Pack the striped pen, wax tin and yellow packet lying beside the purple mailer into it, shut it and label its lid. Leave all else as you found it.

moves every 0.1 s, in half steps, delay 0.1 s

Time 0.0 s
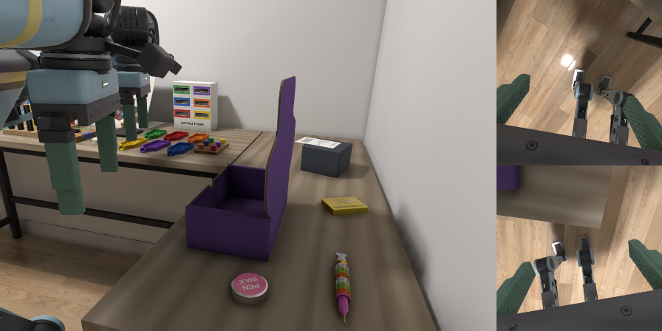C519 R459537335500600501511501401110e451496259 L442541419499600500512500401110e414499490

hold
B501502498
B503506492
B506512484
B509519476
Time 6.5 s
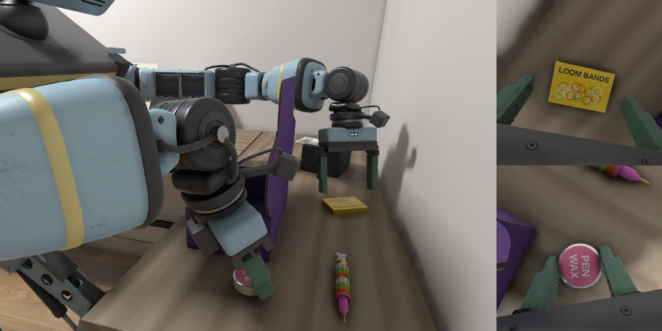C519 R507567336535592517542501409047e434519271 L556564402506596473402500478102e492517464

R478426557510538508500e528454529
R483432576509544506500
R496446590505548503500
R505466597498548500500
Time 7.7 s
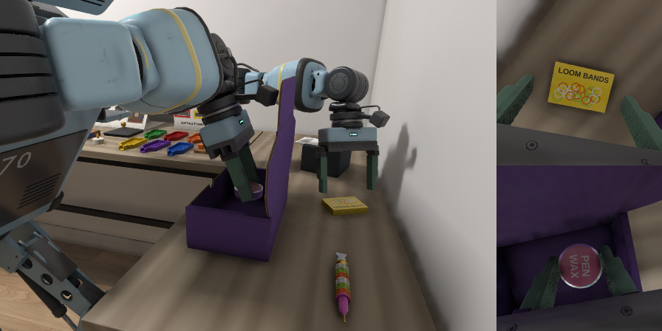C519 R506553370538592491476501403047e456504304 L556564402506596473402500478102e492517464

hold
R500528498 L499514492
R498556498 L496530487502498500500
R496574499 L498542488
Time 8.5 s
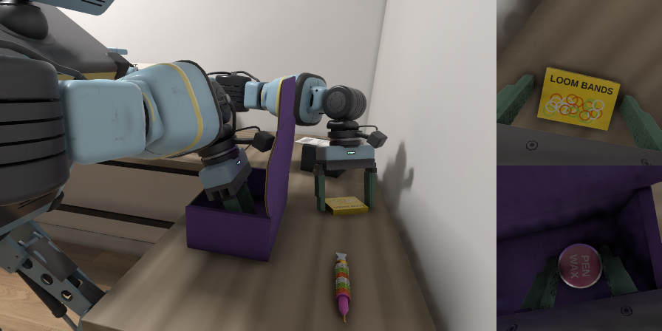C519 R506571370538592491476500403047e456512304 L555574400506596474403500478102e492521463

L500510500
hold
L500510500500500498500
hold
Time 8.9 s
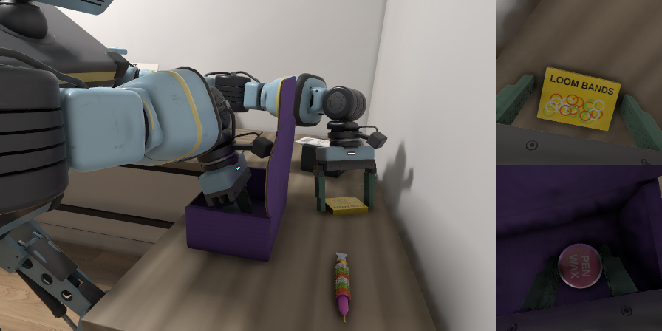C519 R505572370538592491476500403047e456514304 L555574400506596473403500477102e492522463

hold
R500500500500502500509 L500510500502500500476
hold
hold
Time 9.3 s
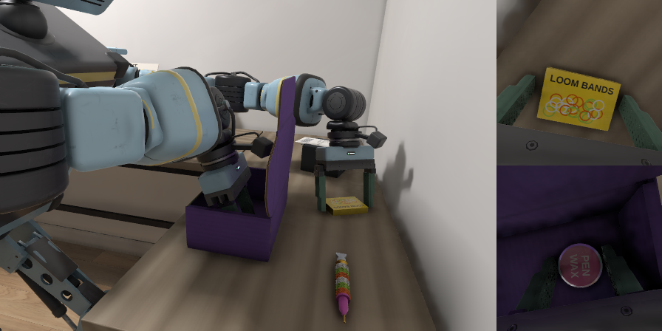C519 R505572370538592491475500403056e456514304 L555574400506596473403499477092e492522463

hold
R502496500 L504506499
R502468500 L505482495
R502436500 L505458495500498500500
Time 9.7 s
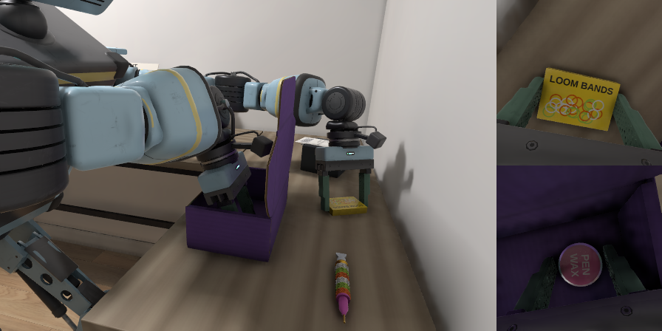C519 R505572370538592491475500403056e456513304 L555574400506596473403499478080e492522463

R501410506e497448505 L495450519497490505500e500474520
R499402508498498500500 L484464556494478513500e496482554
R497414496498492502500 L482472589490466524500e487492576
R495434474501484504500 L478474602489456528500e483494584
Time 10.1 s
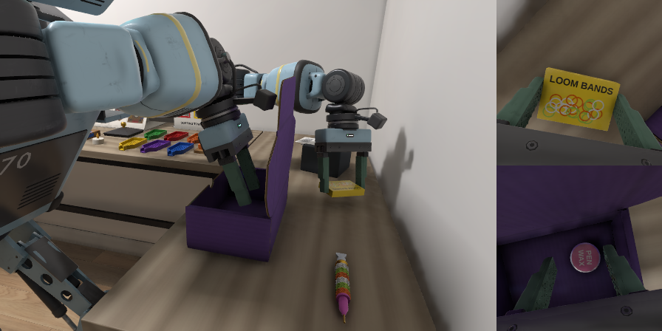C519 R505552371538592491477500403056e456504305 L554565407502596471406492467079e492518467

R491464439503468508500 L463472600493452526500
R482488414504454509500 L444470592497450519500
R479506408504450511500 L428476572504454509500
R478512415506450511500 L420482553510458500500
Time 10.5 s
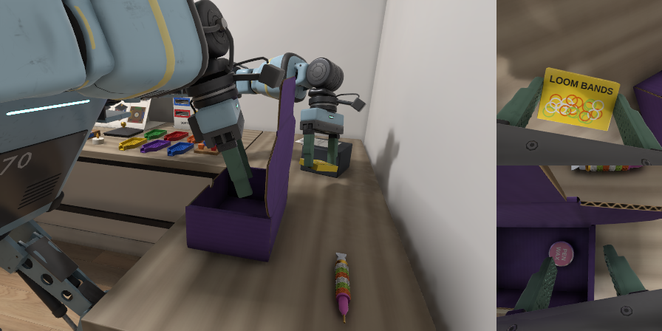C519 R503545357533594502502501400056e449502291 L544559427498594467426476437079e485517489

R486516413506448511500e446528425 L411486537513460496500
R498516409504444509500e450524438 L402488522517460491500e451480566
R523516413505442505500e461528456 L407488491519464491500
R551516422506442499500e484526481 L421486456515468491500
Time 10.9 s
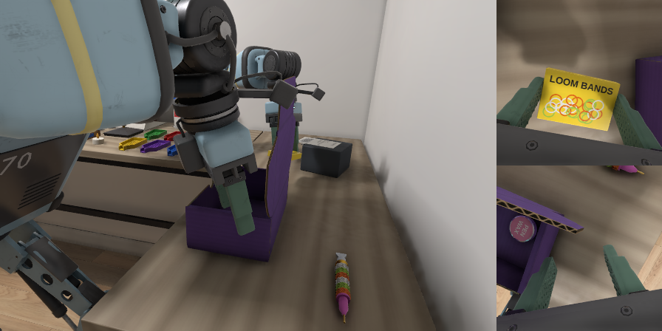C519 R500548340524596515536506407056e438508275 L527556434509597477445485418079e474514507

R578518439507442495500e512524510 L443490423511472492500
R599514464506444491500 L466490405506478491500
R602516493506446489500 L481492394505482493500
R596522525504444487500 L486496393503486495500
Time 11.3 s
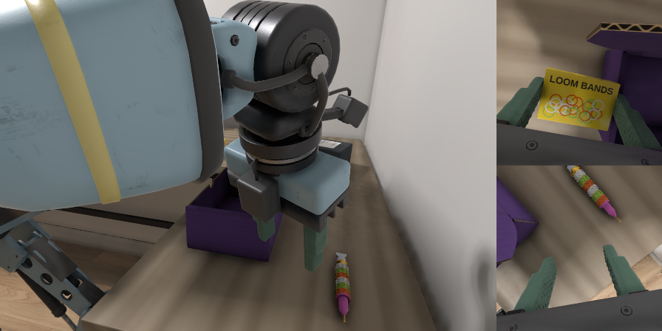C519 R518552326516594530574508434056e439513276 L514553417521597489465497406079e479509500

R585518552502446487500 L491490396501488494500
R571514566502452487500 L491486404501490494500
R556514563500458488500 L490490414499492496500e523484414
R532528541499474492500 L493508440499494496500e514492441
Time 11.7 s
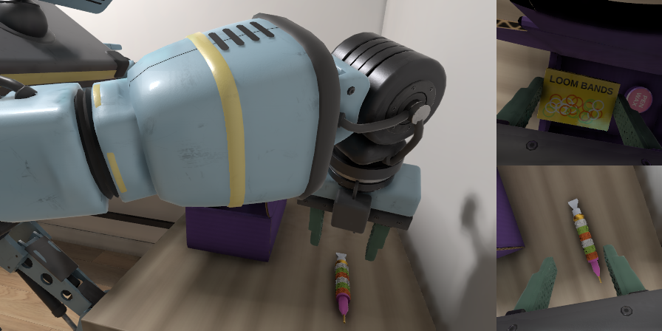C519 R535556336511592538594503466056e453516296 L511551396525596493473500404079e489507478

R511538518499488496500 L496522466
R503526504 L499516486
Re498496498
hold
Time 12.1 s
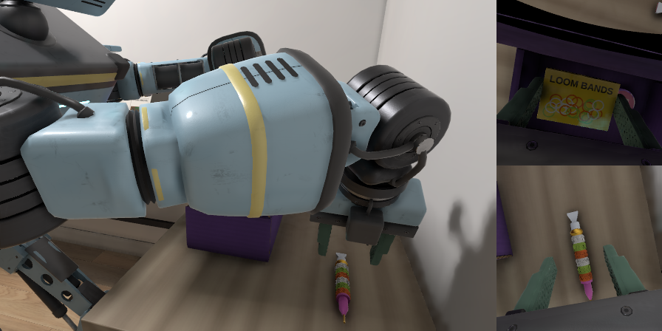C519 R538562339509592538597501475056e457519305 L511554389527596493475500403079e491507470

R500500500
hold
R500502500500500500484
R498510498 L498516500
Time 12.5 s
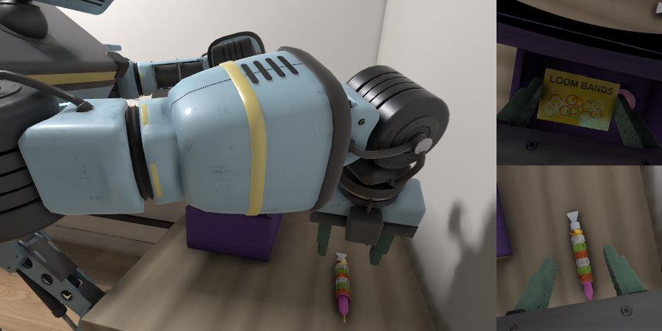C519 R538562339510592538597500475056e457518305 L511554389527596493475500403079e491507470

R495526493 L498542500
R494538491500498500500 L500566500
R497542492 L502576498
R500538498 L500568500
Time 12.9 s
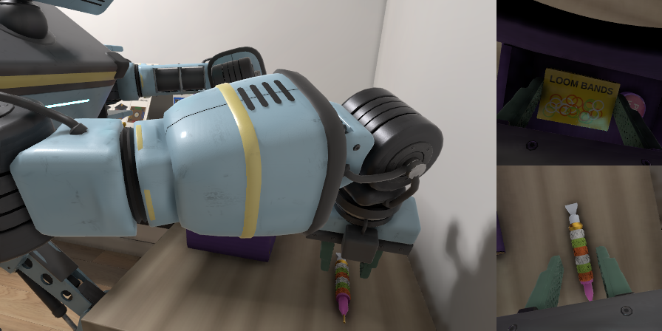C519 R537568338509592538597500475040e456521303 L511564389527596493475500403079e491511470

R502528500 L498550500
R500516500 L500526500
L500510500
R500502498
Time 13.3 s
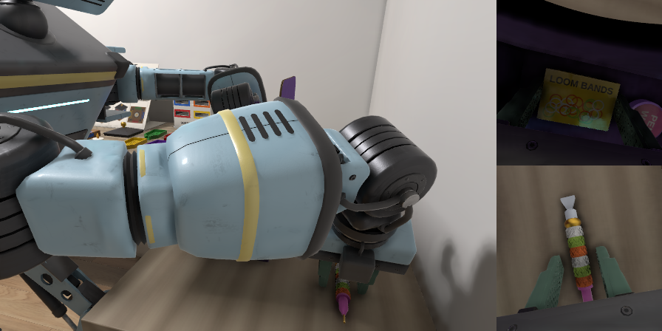C519 R537573338509592538597500476040e456524303 L510573389527596493475500403080e491517470

hold
R500502500500500500474 L500506500502498500509
hold
R502500500
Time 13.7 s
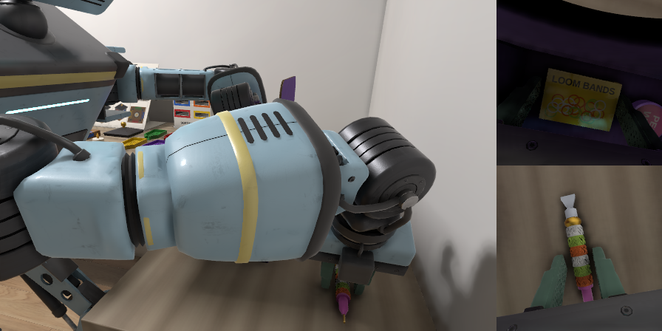C519 R536573338509592538597500476025e456524303 L510573389527596493476500403088e491517470

hold
hold
R503482504 L500486500e500484500
R509456506 L500454498e500470500
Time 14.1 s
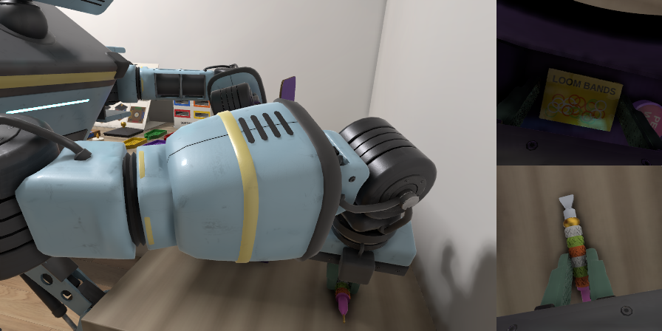C519 R537573338509592538597500476018e456524303 L510573389527596493476500403088e491517470

R495452495496502503500 L499418494500500500500e499452494
R465472474493506505500 L499396492
R438494452491508508500 L500392500498508500500
R422506441490510510500e453498407 L499400516498522498500
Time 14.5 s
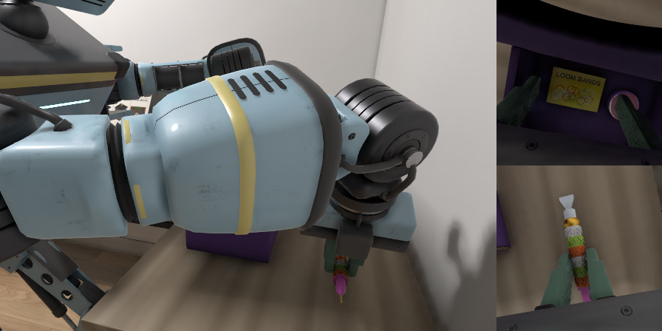C519 R535565336509593535596501473018e455520300 L511558389527596493476500403089e491508469

R412496453487510508500e447488410 L501414540493536497500
R404474477488506502500 L501428559491548496500
R402456496491504498500 L502440567489554494500
R403446503495502493500 L504446564489556494500
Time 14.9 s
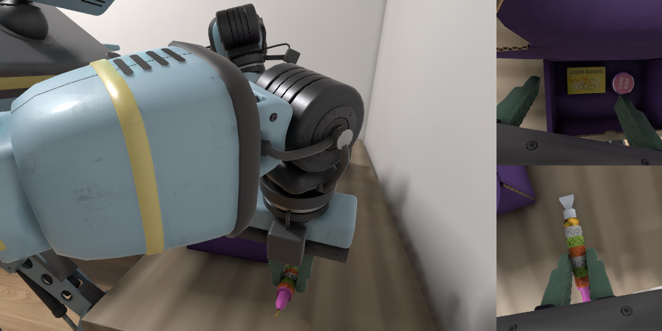C519 R514562327508596526594502467018e443519280 L511537398526595480448496415089e487503481

R409446517496500491500 L513454561489558494500
R417448537498498490500e461474466 L528458554487560494500e467512563
R433458565503496493500e488474492 L547468546486558492500
R456468591505494495500 L567480532484558491500
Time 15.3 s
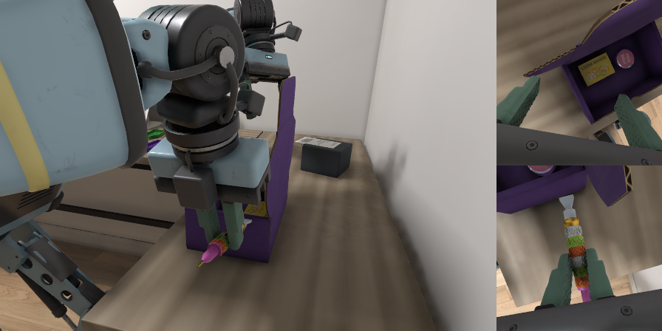C519 R497552331514596524594495466018e432514269 L513528409519591463420492440089e480505497

R479482608506494499500 L579494518482558491500
R498494612508494501500 L581500512482556491500
R508500612511494502500e559500565 L575504509480556491500
R512504612511494504500e555498567 L566508504478556490500
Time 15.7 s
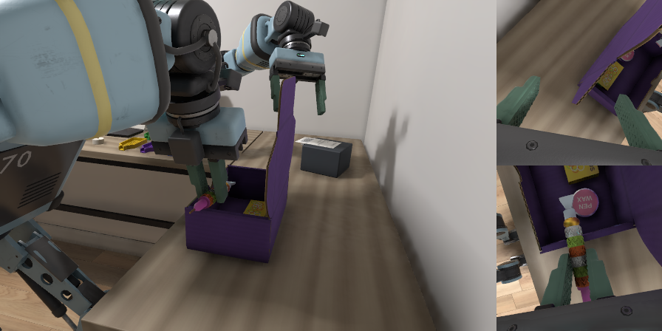C519 R492548356515594530595495470018e439512276 L531525414502583444401493485089e481510497

R512502608509494504500 L557510502478552490500
R513496605509494502500 L549510501482544491500
R510504586508494501500 L533508500489530494500
R505518552 L514504499495514497500
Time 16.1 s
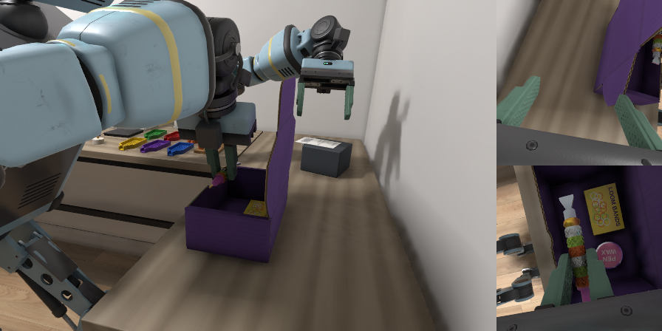C519 R495548379510593536597499474018e451512292 L543527415485574435402499521089e487514486

R500522522
R499512506502500500500
hold
L500502500500500500500
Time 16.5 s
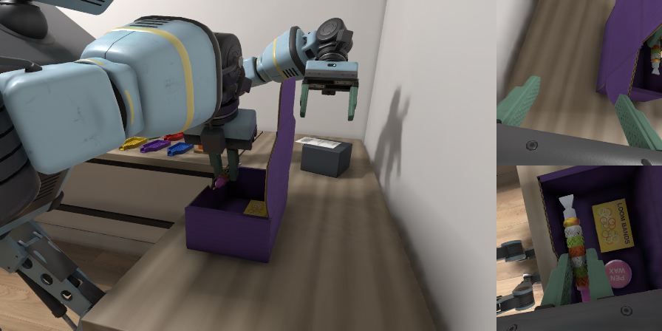C519 R495551384510592538597499475018e453515296 L544527415483574434403500524089e488513482

hold
R500516498 L500500500
R502542500
R502568500500500502500e500530500
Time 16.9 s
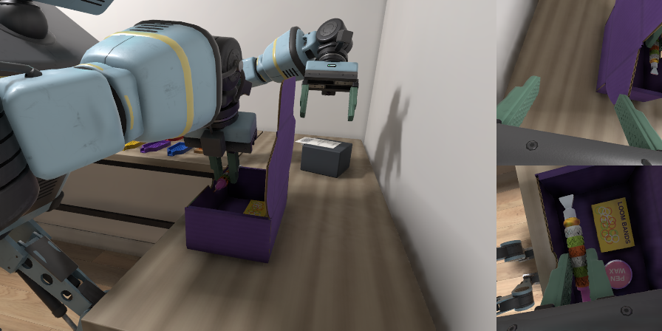C519 R495554383510592538597499475018e453515296 L544527415483574434403500524089e488514483

R502582500
R502574498
R500552500
R500528500
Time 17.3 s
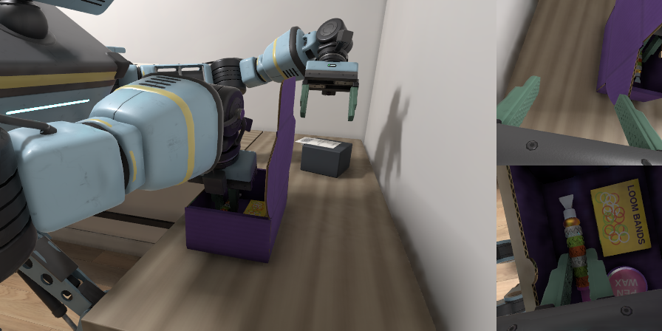C519 R495569383509592538597500476018e453523295 L544527415483574434403500524089e488514483

R500512500
hold
hold
R500500500500500500510
R500500500500500500508
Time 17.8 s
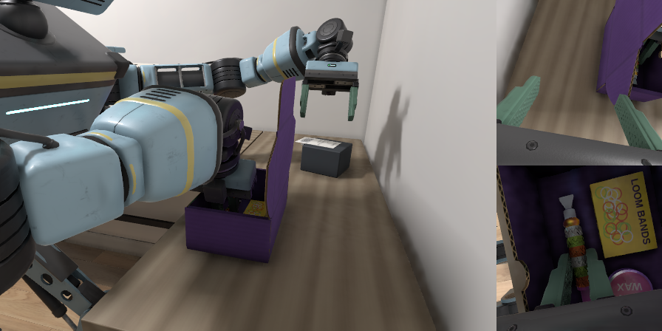C519 R495572383509592538597500476018e452526295 L544527415483574434403500524089e488514483

hold
hold
R500494500
R500472500
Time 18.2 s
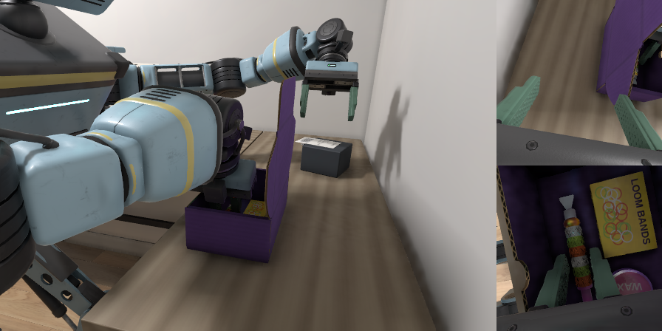C519 R495572383509592538597500476026e452526295 L544527415483574434403500524089e488514483

R500444500
R500420500e505452503
R498408500
R500408500
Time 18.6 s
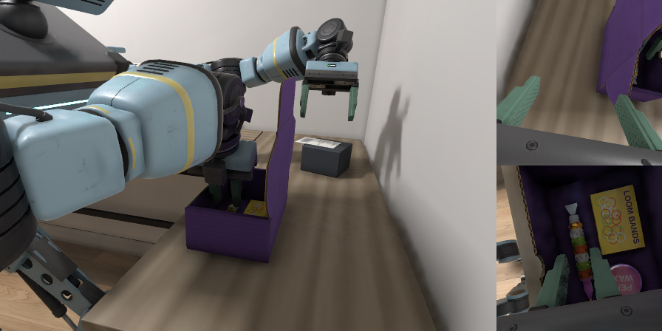C519 R495561383509592538597500475026e453520296 L544527415483574434403500524089e488514483

R500424500
R500460500
R498492502
R498506502
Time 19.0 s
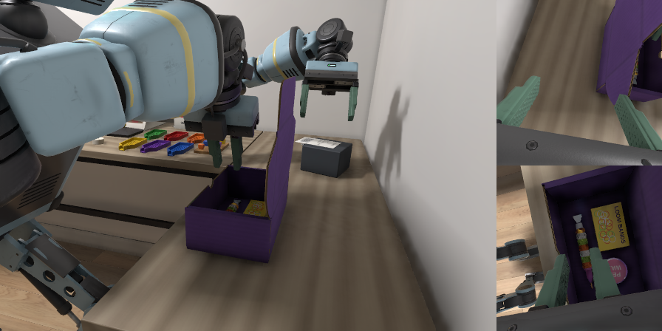C519 R495546383510592538597500475026e453512297 L544527415483574434403500524089e488514483

hold
hold
hold
B496502500
B485507500
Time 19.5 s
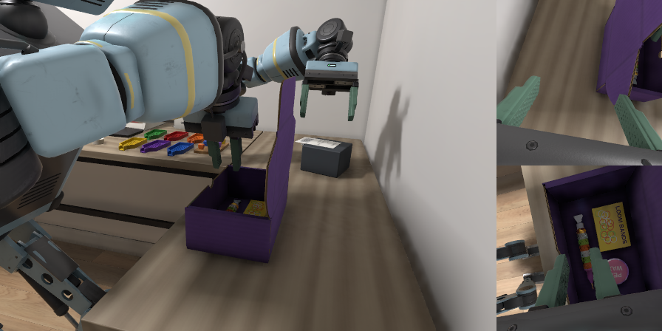C519 R495546383509592538597500475026e453512297 L544527415483574434403500524089e488514483

B471513500
R493496505498500498500 B462517501
B463517501
R500500500 B473513500
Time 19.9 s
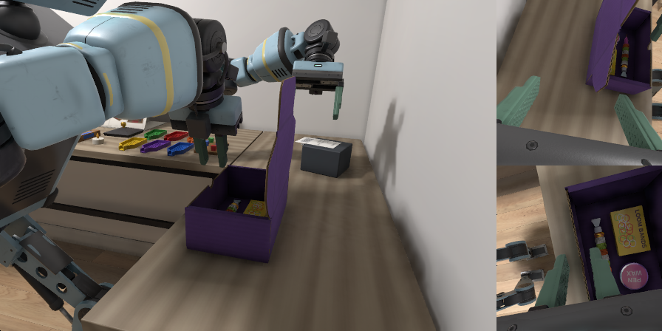C519 R486546391509592538597500475026e445512304 L535527422483574434403500524089e479514490

hold
hold
hold
hold
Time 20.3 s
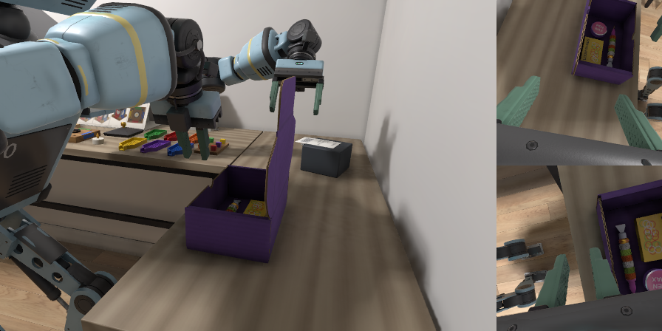C519 R480546396510592537597500475026e439512309 L529527427484573434403500524089e473514495

R496498503
hold
hold
hold
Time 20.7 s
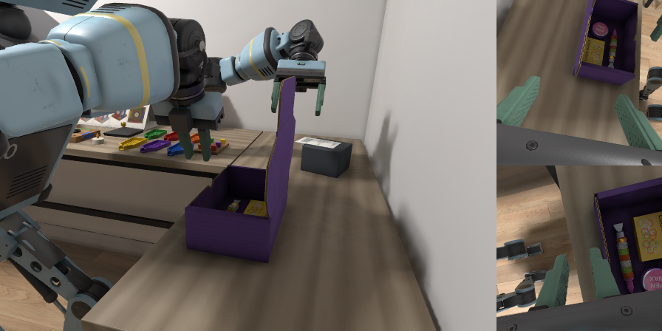C519 R480546395510592538597500475026e439512309 L529527427483574434403500524089e473514495

hold
R511486472502500500504 L501508484500500500460
R523472439506500499500 L502518467498500500460
R531462415508500499500 L500522465498500500460
